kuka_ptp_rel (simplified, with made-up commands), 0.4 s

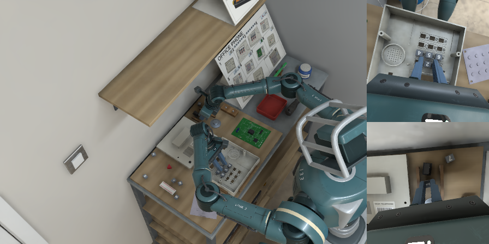R joints 87 19 -96 59 80 -65 -145, 662 -124 42, 34 6 -94, 14 -99 -1, 14. L joints 84 12 -92 64 -70 102 -127, 449 47 48, -50 0 -87, 1 100 -1, 24. Torso joints 367. Base. Camera -26 770 1639, 38 -42 -82, -81 -59 -8

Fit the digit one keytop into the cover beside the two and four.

R: PTP_REL {A1 6.19, A2 0.02, A3 -0.20, A4 3.93, A5 2.76, A6 -6.98, A7 9.18}
R: GRIP(9.1)
L: PTP_REL {A1 3.34, A2 4.56, A3 0.66, A4 4.51, A5 -0.06, A6 0.73, A7 0.78}
L: GRIP(23.4)
SET_torso({t1 -2.6})
